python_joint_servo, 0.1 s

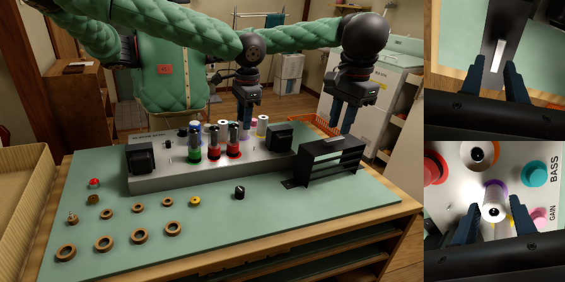R joints 120 13 -111 105 -64 71 -7, 645 142 115, 0 -1 -100, -100 0 0, 41. L joints 110 50 -100 93 102 -94 -41, 828 322 172, 0 0 -100, -99 -11 0, 28. Torso joints 489. Base. Camera 1303 -128 470, -83 22 -51, 25 97 0
right.servo_j([2.103, 0.224, -1.938, 1.841, -1.119, 1.237, -0.129])
right.gripper.move(0.041)
left.servo_j([1.913, 0.867, -1.738, 1.630, 1.783, -1.646, -0.708])
left.gripper.move(0.028)
torso.move(0.489)
base.move(0.000, 0.000, 0.000)

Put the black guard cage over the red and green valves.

right.servo_j([2.128, 0.246, -1.914, 1.832, -1.089, 1.276, -0.153])
left.servo_j([1.903, 0.880, -1.740, 1.650, 1.778, -1.642, -0.704])
